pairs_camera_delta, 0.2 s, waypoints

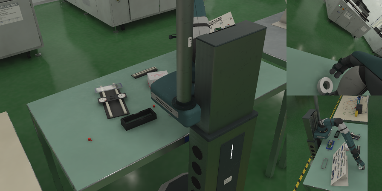R 239 -281 1902, 6 83 55, 2 -56 83, 47, tips 15 16 125, 24 78 126, 7 78 126. Base. Camera 871, -7 -83 -56

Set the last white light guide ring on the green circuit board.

position x=-1 y=+10 z=+7 rotation rx=-0.1 ry=+0.0 rz=-0.1 grip=+1 thumb thumb_x=+0 thumb_y=+0 thumb_z=+0 index index_x=+0 index_y=+0 index_z=+0 middle middle_x=+0 middle_y=+0 middle_z=+0 | base forward=+0 left=+0 turn_left=+0.0
